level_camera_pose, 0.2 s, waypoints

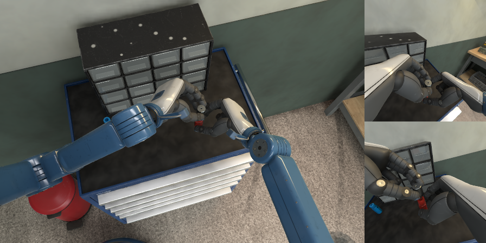R 62 883 411, -71 70 11, 15 0 99, 17, tips 22 45 176, 33 82 178, 9 84 178, -14 61 79, -31 60 72. L 52 797 411, 62 79 3, 5 -1 -100, 17, tips 21 -46 176, 34 -85 178, 8 -84 178, -14 -60 80, -31 -60 72. Camera 1968, 0 91 42, 100 0 0
R515721353429570511515500599017t500500500i500500500m500500500r500500500l500500500 L513699353562579503505499400017t500500500i500500500m500500500r500500500l500500500

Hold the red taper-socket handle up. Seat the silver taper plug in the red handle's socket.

R516721353429570512517500599002t506539484i497479492m499482492l501500500 L513700353562578503506499400002t506462485i497521492m499517491r501501501l501501500
